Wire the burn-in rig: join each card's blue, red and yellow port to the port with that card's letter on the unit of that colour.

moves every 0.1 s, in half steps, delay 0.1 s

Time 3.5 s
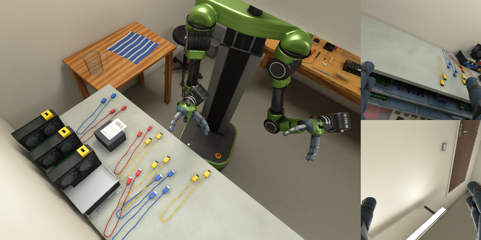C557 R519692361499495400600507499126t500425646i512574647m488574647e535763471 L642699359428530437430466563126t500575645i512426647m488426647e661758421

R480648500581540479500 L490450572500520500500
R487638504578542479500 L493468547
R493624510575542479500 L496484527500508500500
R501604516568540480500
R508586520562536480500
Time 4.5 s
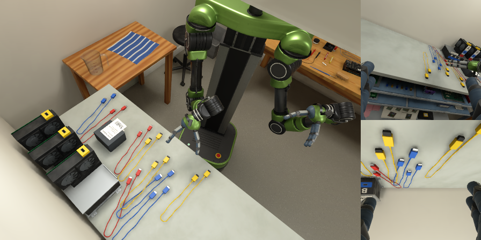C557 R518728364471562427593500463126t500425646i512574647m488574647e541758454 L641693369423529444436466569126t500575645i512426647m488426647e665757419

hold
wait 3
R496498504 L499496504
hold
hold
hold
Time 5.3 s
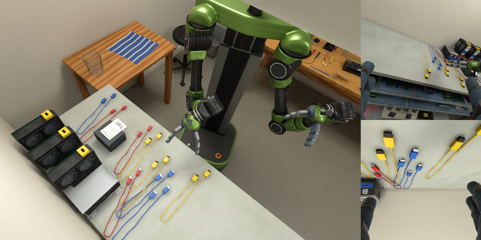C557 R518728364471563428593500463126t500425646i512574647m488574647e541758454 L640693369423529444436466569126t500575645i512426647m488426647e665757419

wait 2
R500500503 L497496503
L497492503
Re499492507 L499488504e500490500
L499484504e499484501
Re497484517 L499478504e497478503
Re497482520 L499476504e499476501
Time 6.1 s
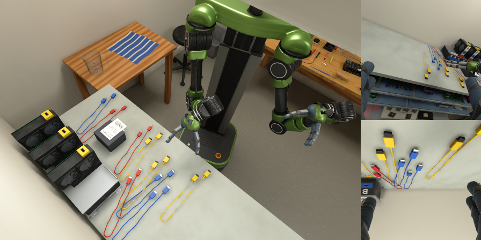C557 R518728364471563428593500463126t500425646i512574647m488574647e541757455 L640691369423529444436466569126t500575645i512426647m488426647e665755419

Re496480521 L500470503e500472500
Re496476524 L499466501e500468500
R499500501e496472527 L499462501e500462500
Re496468530 L497458503e499458501
R499500504500500500500e494464531 L499454504e499454501
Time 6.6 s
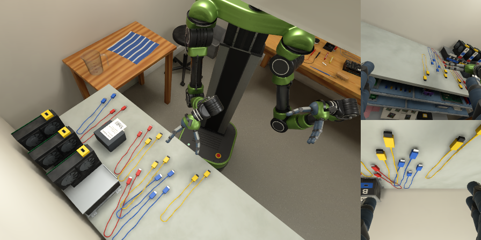C557 R518728364471563428593500463126t500425646i512574647m488574647e540754458 L640686369423529444436466569126t500575645i512426647m488426647e665750419

R499500504e494462534 L499450504e500452500
Re494458534 L500446503e500448500
Re493454535 L500444503e500444500
Re494452537 L500440503e500442500
Re493450535 L499438504e500440500
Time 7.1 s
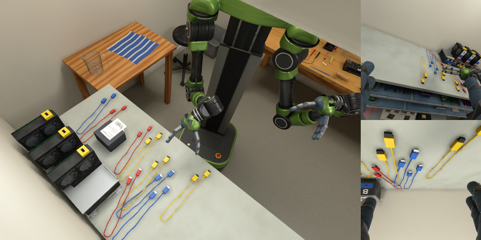C557 R518728364471563428593500462126t500425646i512574647m488574647e539746465 L640677369423529444436466569126t500575645i512426647m488426647e665741419

Re494448534 L499436504e501440499
Re494448531 L497434503e503438497
Re494448531 L497434503e501438496
Re496446530 L497432503e503438494
Re494446528 L499432504e504438496
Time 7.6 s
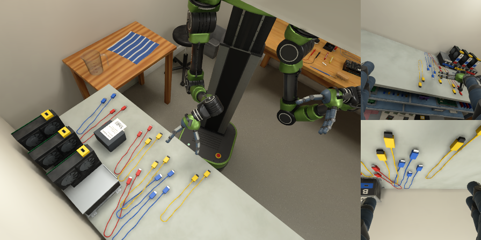C557 R518728364471563428593500462126t500425646i512574647m488574647e538737471 L640665369423529444436466569126t500575645i512426647m488426647e665729419

Re496446527 L500434503e504438496
Re496446524 L500438503e501440499
Re497444523 L500440503e500442500
Re496444521 L499440504e499442501
Re497442520 L499440504e500440500
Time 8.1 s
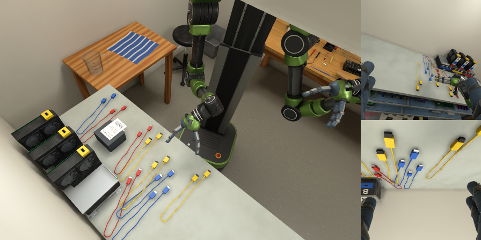C557 R518728364471563428593500462126t500425646i512574647m488574647e537725477 L640652369423529444436466569126t500575645i512426647m488426647e666716418

Re496442518 L497438503e500440500
Re497442517 L497438503e500440500
Re497442514 L497440503e500440500
Re497442514 L499442504e499442501
Re499442513 L499444504e497444503
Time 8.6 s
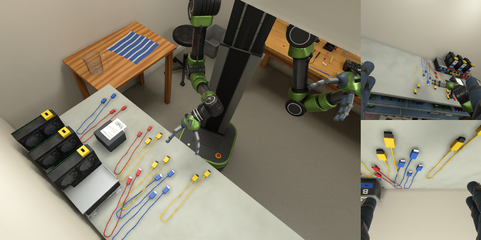C557 R518728364471563428593500462126t500425646i512574647m488574647e536716480 L640642369423529444436466569126t500575645i512426647m488426647e666707418

Re499442510 L499446504e494444506
Re499442510 L499450504e492446508
Re499446507 L500454503e493450507
Re499454504 L500458503e496456504
Re500462503 L500462503e499462501
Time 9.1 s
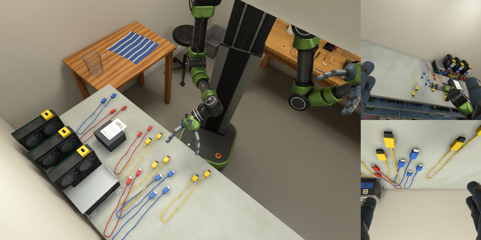C557 R518728364471563428593500462126t500425646i512574647m488574647e536705482 L640632369423529444436466569126t500575645i512426647m488426647e665696419

Re499468501 L499468504e500468500
Re500474500 L497472503e500474500
R499496504 L497476503e500478500
L497480503e501482499
L499484504e501486499
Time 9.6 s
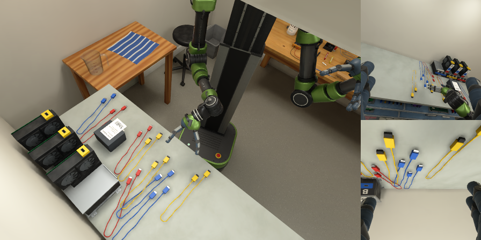C557 R518728364471563428593500462126t500425646i512574647m488574647e536699483 L640626369423529444436466569126t500575645i512426647m488426647e665690419

R499498501
hold
hold
hold
hold
B501495496
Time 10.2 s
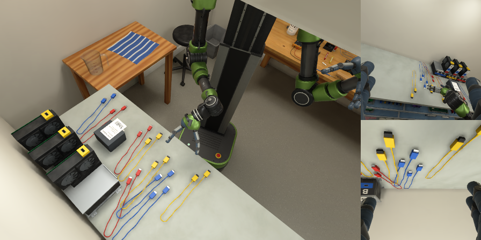C557 R518728364471563428593500462126t500425646i512574647m488574647e536697483 L640625369423529444436466569126t500575645i512426647m488426647e665689419

B503485488
B506471478
B508459469
B510448462
B511440455
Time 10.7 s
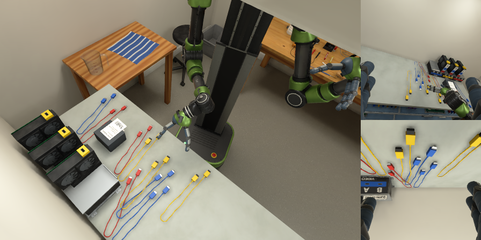C557 R502727370467563430590500457126t500425646i512574647m488574647e526697489 L626625368420529448441466573126t500575645i512426647m488426647e651689417

B511435451
B511434449
B511435451
B510439454
B509445458
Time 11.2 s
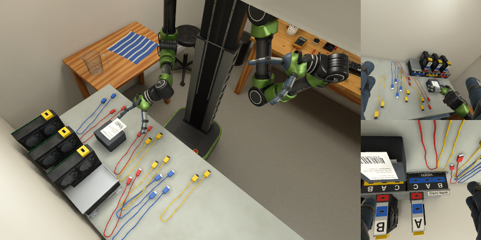C557 R446728399455563437581500441126t500425646i512574647m488574647e490697513 L566625374412529464455466582126t500575645i512426647m488426647e598689418

B508455465
B507466473
B504478483
hold
hold
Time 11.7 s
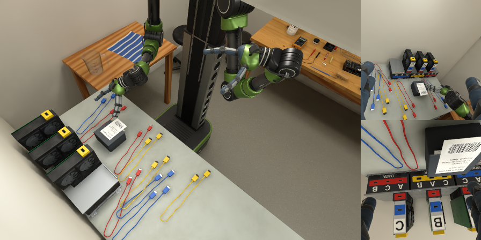C557 R419728419449563441575499434126t500425646i512574647m488574647e477697524 L536624382409530472463466587126t500575645i512426647m488426647e577689421

hold
hold
hold
hold
hold
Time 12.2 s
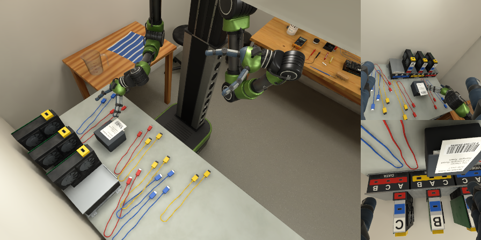C557 R421728418448563442575500434126t500425646i512574647m488574647e477697524 L538625381408529473463466586126t500575645i512426647m488426647e577689421

hold
hold
hold
hold
hold
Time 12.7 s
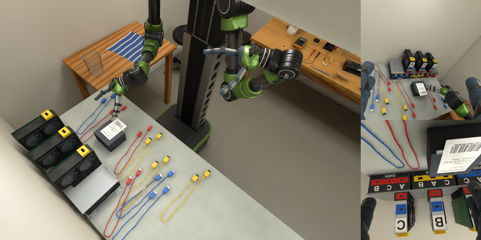C557 R420728419449563442575500434126t500425646i512574647m488574647e477697525 L537625382408529473463466587126t500575645i512426647m488426647e577689421

hold
hold
B501500500
B509500500
B523500501
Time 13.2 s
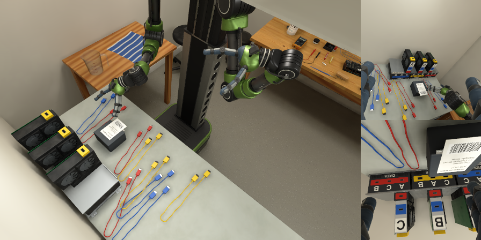C557 R420728419449563442575500434126t500425646i512574647m488574647e477697524 L537625382408529473463466587126t500575645i512426647m488426647e577689421

B536500501
B540500501
B536500500
B524500500
hold
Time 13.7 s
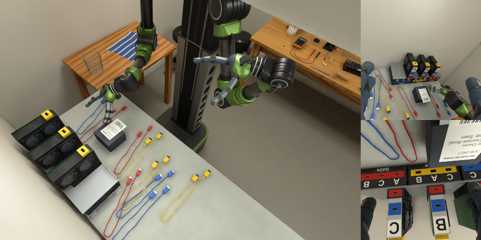C557 R408729404449563442575500434126t500425646i512574647m488574647e465697511 L524625367409530473463466586126t500575645i512426647m488426647e565689407

hold
hold
hold
hold
hold
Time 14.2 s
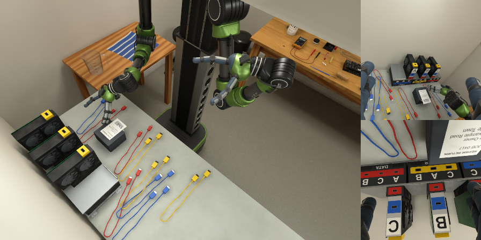C557 R410727407448562441575500434126t500425646i512574647m488574647e465697512 L528624371408529472463466587126t500575645i512426647m488426647e566689408

hold
hold
hold
hold
hold
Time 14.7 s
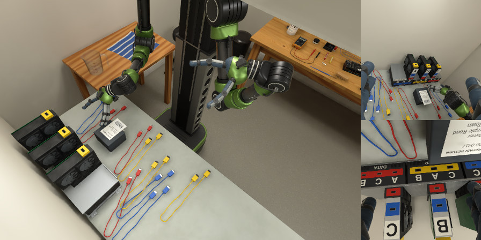C557 R408728405449563442575500434126t500425646i512574647m488574647e465697511 L525625368408529473463466586126t500575645i512426647m488426647e565689408

hold
hold
hold
R511504492508500492500
R525508477518500479500
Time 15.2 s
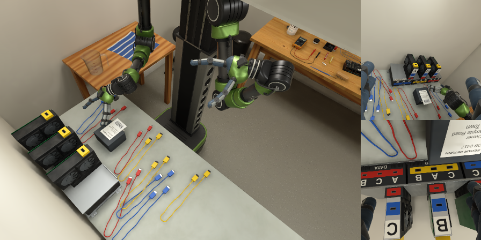C557 R408728405449563442575500434126t500425646i512574647m488574647e465697511 L525625368408530473463466586126t500575645i512426647m488426647e565689408

R548518452538500459500
R562526432557498443500
R565536424572498434500
R559538429578496431500
R545530449568498443500
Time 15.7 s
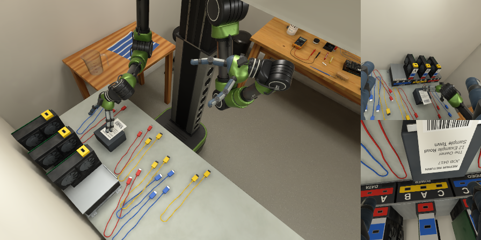C557 R416733396467585460575498434126t500425646i512574647m488574647e462694492 L526625368409529472463466586126t500575645i512426647m488426647e565689408

R531520469551498458500
R517510489531500475500
hold
hold
hold
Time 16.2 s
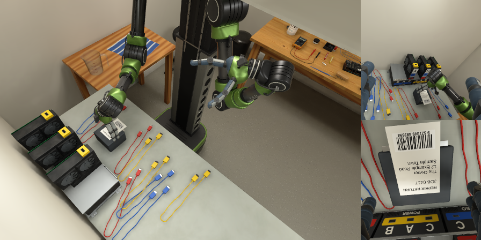C557 R423738390492599491575500434126t500425646i512574647m488574647e457684469 L525625368409529472463466586126t500575645i512426647m488426647e565689408

hold
hold
R503512506
R506526514501500501500
R508540517
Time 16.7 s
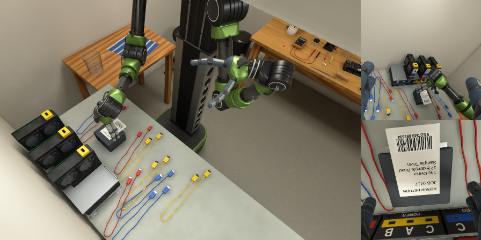C557 R423738390493599492575500434126t500425646i512574647m488574647e456683468 L525625368408529472463466586126t500575645i512426647m488426647e565689408

R507544516
R504546513500502500500
R501548507
R500544506
R500536503
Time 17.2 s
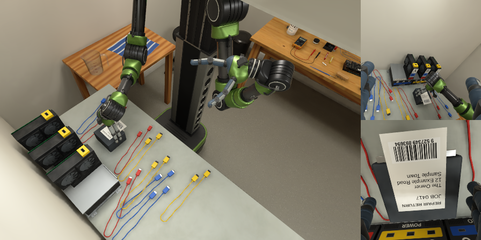C557 R424746392493599493575500433126t500425646i512574647m488574647e457684469 L526625368408529472463466586126t500575645i512426647m488426647e565689408

R500524503
hold
hold
Ri500496500m500496500
Ri500491500m500491500
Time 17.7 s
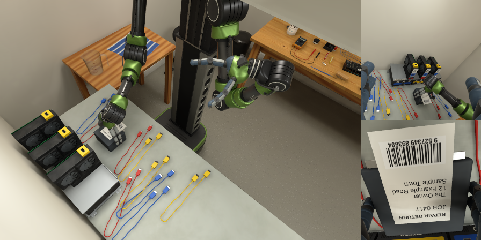C557 R424751392493599493574500433126t500425645i512574647m488574647e457684469 L526625368408529472463466586126t500575645i512426647m488426647e565689408

Rt500507503i500496502m500496502
hold
Rt500509502i500499501m500499501
hold
Rt500506501
